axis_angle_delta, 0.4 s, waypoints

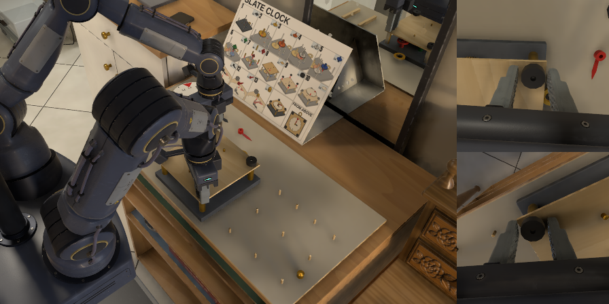R 346 -200 94, 0 0 -100, 35 94 0, 34. L 505 -40 95, 0 0 -100, 100 -5 0, 34. Base. Camera -46 -748 914, 46 53 -71, 76 -65 1

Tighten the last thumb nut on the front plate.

right position: 0.0 0.0 -0.1; rotation: 0.00 0.00 1.00 22.5; gripper: 0.0
left position: 0.0 0.0 0.0; rotation: 0.00 0.00 1.00 22.5; gripper: 0.0
base: 0.0 0.0 0.0
